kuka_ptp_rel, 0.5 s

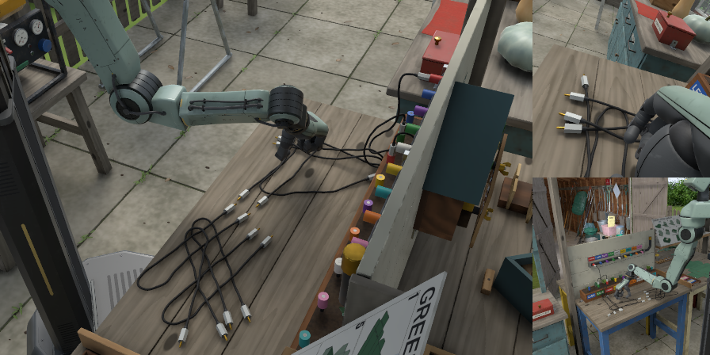R joints 31 14 88 34 -92 -49, 554 -137 53, -15 16 -98, 89 45 -7, 26, tips 22 25 129, 22 88 130, 8 52 90, -13 49 80. Torso joints 767. Base. Camera 163 -1175 980, 21 70 -68, 96 -29 0

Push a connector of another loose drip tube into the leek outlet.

PTP_REL {A1 -6.96, A2 4.85, A3 -8.71, A4 5.25, A5 -7.13, A6 -19.00}
GRIP(26.0)
